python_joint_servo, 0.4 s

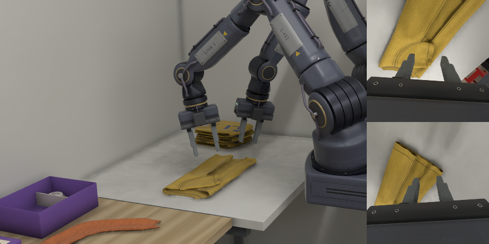R joints -39 38 -21 120 -31 21 103, 416 -84 864, 24 1 -97, -78 -59 -19, 33. L joints -40 53 -41 91 17 61 -60, 463 106 877, -20 -1 -98, -85 -50 17, 51. Torso joints 500. Base. Camera -308 1589 1362, 48 -85 -23, -87 -48 -5
right.servo_j([-0.677, 0.657, -0.362, 2.100, -0.539, 0.366, 1.792])
right.gripper.move(0.033)
left.servo_j([-0.700, 0.933, -0.724, 1.583, 0.295, 1.060, -1.054])
left.gripper.move(0.051)
torso.move(0.500)
base.move(0.000, 0.000, 0.000)

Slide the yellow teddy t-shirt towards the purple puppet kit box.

right.servo_j([-0.654, 0.652, -0.324, 2.122, -0.636, 0.357, 1.625])
left.servo_j([-0.709, 1.051, -0.746, 1.399, 0.370, 1.184, -0.775])
left.gripper.move(0.045)
